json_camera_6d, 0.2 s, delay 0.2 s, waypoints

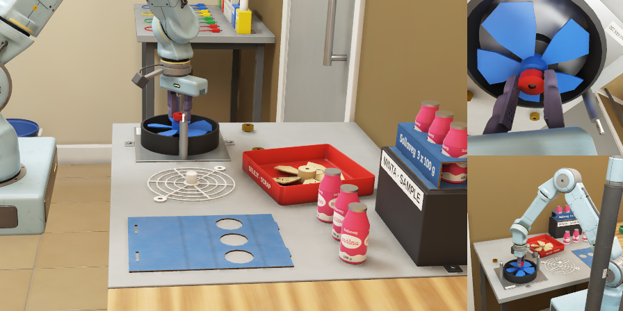R -131 -96 1719, -5 94 34, -79 -24 56, 30. Base. Camera 572, 4 -94 -34
{"arm": {"position": [-0.131, -0.096, 1.719], "rotation": [-0.607, 0.243, -0.757, -0.793, -0.239, 0.560], "gripper": 0.030}, "base": [0.000, 0.000, 0.000]}

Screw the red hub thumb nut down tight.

{"arm": {"position": [-0.117, -0.097, 1.726], "rotation": [-0.998, -0.024, -0.060, -0.048, -0.343, 0.938], "gripper": 0.025}, "base": [0.000, 0.000, 0.000]}
